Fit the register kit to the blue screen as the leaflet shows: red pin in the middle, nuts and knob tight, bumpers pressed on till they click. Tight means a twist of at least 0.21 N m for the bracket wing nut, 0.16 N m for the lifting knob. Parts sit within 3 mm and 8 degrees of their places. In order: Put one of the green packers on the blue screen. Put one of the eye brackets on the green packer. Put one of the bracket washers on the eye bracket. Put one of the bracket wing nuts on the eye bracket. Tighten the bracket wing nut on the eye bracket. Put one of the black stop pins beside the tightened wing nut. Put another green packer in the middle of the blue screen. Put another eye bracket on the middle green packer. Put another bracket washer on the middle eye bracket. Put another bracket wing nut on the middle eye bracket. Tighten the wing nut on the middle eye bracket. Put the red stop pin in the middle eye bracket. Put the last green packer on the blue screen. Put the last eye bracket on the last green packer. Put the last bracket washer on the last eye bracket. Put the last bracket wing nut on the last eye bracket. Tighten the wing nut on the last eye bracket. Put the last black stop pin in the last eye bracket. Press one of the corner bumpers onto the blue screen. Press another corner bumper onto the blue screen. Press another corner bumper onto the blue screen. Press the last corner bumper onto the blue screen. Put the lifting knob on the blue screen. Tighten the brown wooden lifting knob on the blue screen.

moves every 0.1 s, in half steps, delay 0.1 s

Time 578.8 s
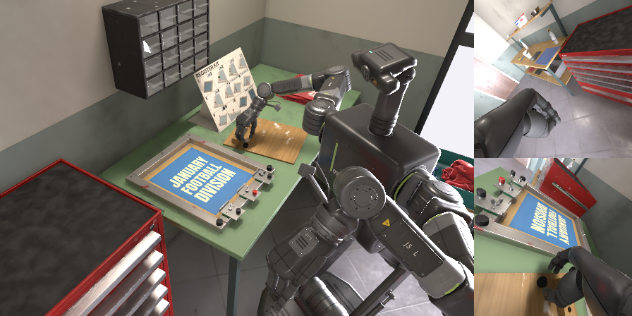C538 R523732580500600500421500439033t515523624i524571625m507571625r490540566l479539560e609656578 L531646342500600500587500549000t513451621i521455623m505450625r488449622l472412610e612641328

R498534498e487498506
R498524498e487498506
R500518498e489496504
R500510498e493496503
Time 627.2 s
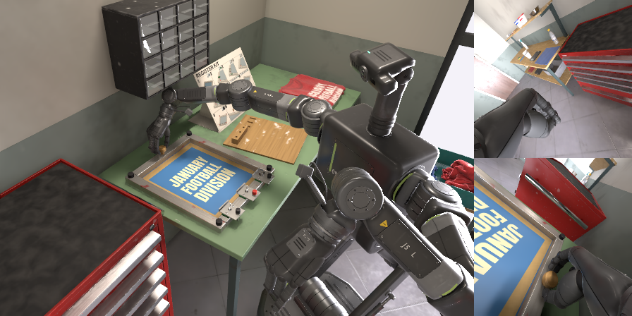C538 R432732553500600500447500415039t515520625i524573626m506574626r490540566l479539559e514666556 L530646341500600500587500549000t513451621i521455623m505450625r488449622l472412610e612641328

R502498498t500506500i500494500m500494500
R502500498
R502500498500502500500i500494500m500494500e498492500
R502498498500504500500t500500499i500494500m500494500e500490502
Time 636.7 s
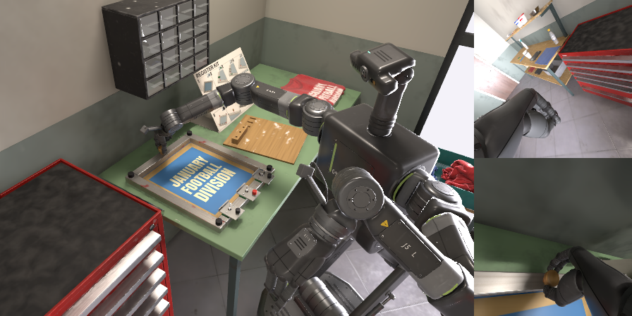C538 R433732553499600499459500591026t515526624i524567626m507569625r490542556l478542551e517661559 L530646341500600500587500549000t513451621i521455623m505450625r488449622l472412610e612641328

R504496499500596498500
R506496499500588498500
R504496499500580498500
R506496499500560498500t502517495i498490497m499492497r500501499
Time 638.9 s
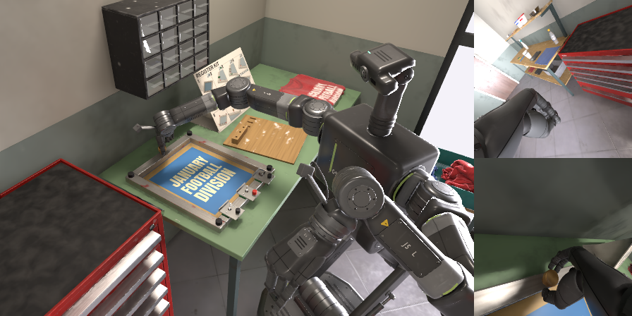C538 R433732554501600500466500594038t515520624i524573625m506573625r490541563l478540556e513662555 L530646342500600500587500549000t513451621i521455623m505450625r488449622l472412610e612641328

R502496498498402500500r500500502l500500502
R502496500498402500500
R502496500498404502500
R502496500498410502500r500500501l501499501
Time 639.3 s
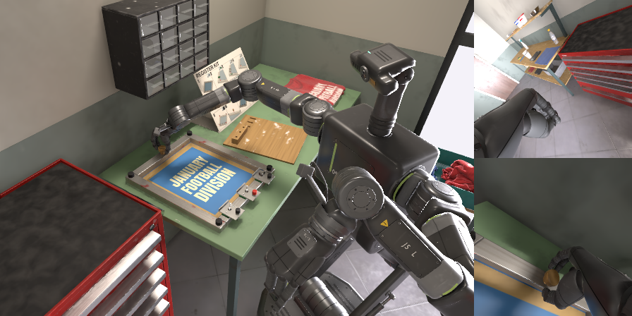C538 R433733553501600500416501554038t515520624i524573625m506573625r490541565l478540559e524660566 L530646342500600500587500549000t513451621i521455623m505450625r488449622l472412610e612641328

R500494498500420502500
R498496500500428502500
R500496502500434502500
R500496502500436500500
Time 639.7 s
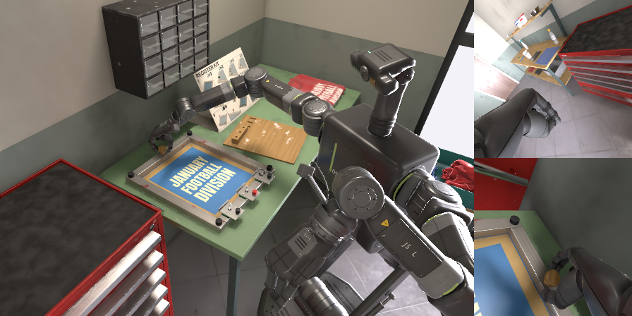C538 R433732553501600500400501502038t515520624i524573625m506573625r490540566l479539560e529658570 L530646341500600500587500549000t513451621i521455623m505450625r488449622l472412610e612641328

R500496500500436500500
R500496498500434500500
R500498498500432500500
R501496496498430502500e460512466
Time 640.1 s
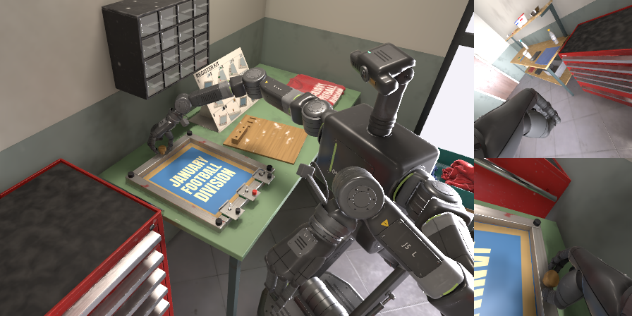C538 R433732554501600501408501461038t515520624i524573625m506573625r490540566l479539560e527659568 L530646341500600500587500549000t513451621i521455623m505450625r488449622l472412610e612641328

R501498496498428502500
R498494498500426502500
R503498496500442500500
hold
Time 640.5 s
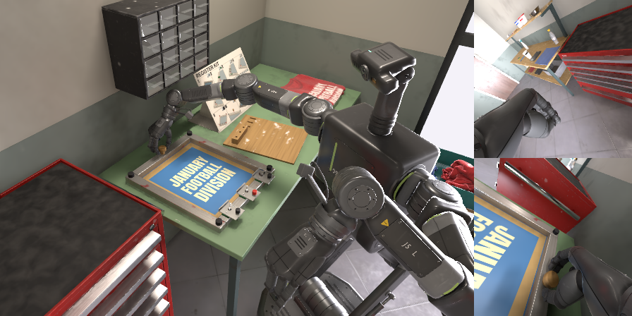C538 R433732553500600500436500423038t515520624i524573625m506573625r490540566l479539560e518663560 L530646342500600500587500549000t513451621i521455623m505450625r488449622l472412610e612641328

hold
hold
hold
hold
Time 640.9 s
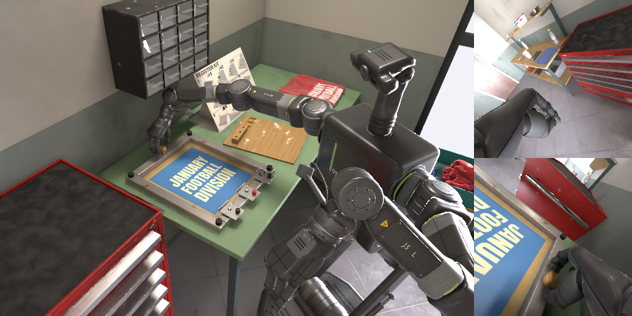C538 R433732553500600500447500415038t515520624i524573625m506573625r490540566l479539560e514665555 L530646341500600500587500549000t513451621i521455623m505450625r488449622l472412610e612641328

hold
R500496498
R500496498
hold
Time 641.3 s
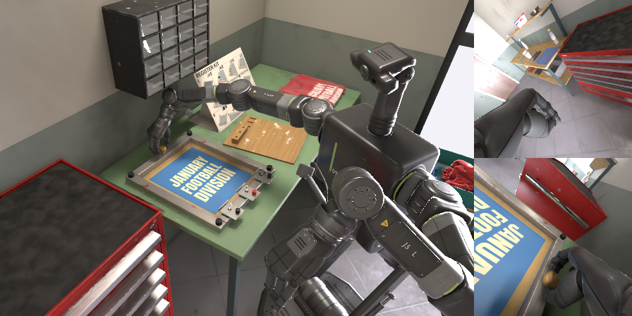C538 R433732553500600500447500415038t515520624i524573625m506573625r490540566l479539560e514665555 L530646341500600500587500549000t513451621i521455623m505450625r488449622l472412610e612641328

hold
Rt500503500i500498500m500498500
Rt500504500i500496500m500496500
R502498500500502502500t500504500
R500498500500504502500t500499500i500496500m500496500
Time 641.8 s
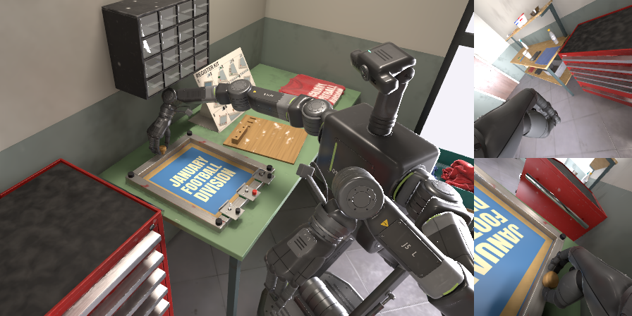C538 R433732553500600500447500416034t515522624i524570625m506571625r490540566l479539560e514665555 L530646341500600500587500549000t513451621i521455623m505450625r488449622l472412610e612641328

R500496498500506500500i500496500m500496500
R503496496500512500500i500496500m500496500
R502498498502538500500i500496500m500496500
R504498503502564500500i500496500m500496500
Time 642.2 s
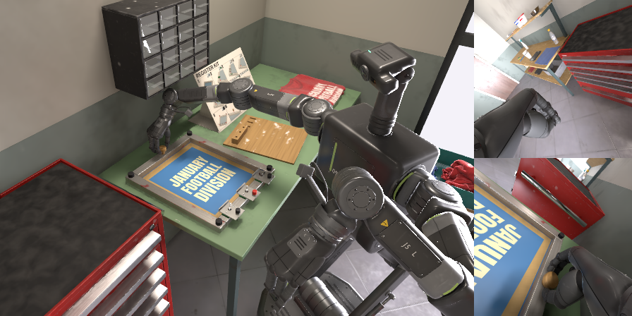C538 R432732553500600500441500419031t515520624i524566625m506566625r490540566l479539560e515665556 L530646341500600500587500549000t513451621i521455623m505450625r488449622l472412610e612641328

R504496501500576500500i500496500m500496500
R506496501500574502500t500507499i499499499m500498499
R504496501500570502500t501514497i499495498m500495497r500500497l500500498
R504496503500566500500t501521495i498492497m500491496
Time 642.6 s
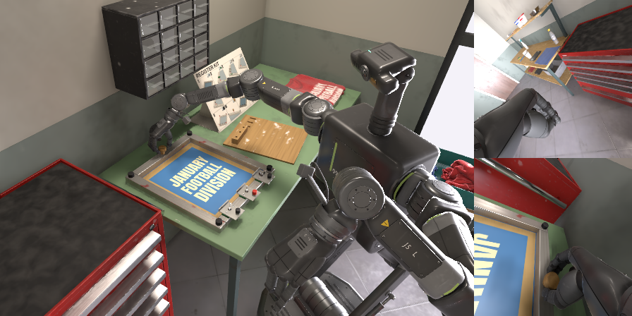C538 R433732553500600501411501455028t515522624i524564625m506566626r490540566l479539560e525660567 L530646341500600500587500549000t513451621i521455623m505450625r488449622l472412610e612641328

R502496500500564500500m500489496r500500497l501500497
R502496500500564500500t501516497m500488496r500500497l501501497
R502496500500568500500t501511498i499493499m499490497r500500497
R504496501500572500500t502513497i499493498m499489496r500500497l500500498
